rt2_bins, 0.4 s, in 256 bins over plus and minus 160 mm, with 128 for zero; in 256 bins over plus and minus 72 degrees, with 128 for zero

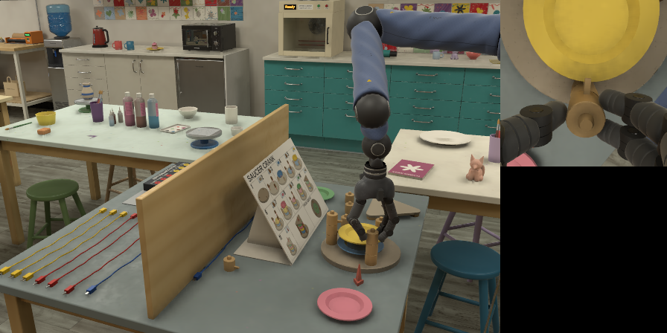R 510 17 116, -1 -3 -100, -86 -51 2, 27, tips 0 -26 177, 15 23 179, -15 22 178. Base. Camera 312 1338 786, 37 -86 -34, -92 -39 -2

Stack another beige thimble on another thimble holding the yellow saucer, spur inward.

0 128 128 133 128 128 128 167 128 118 128 128 140 127 128 140 128 128 128 128
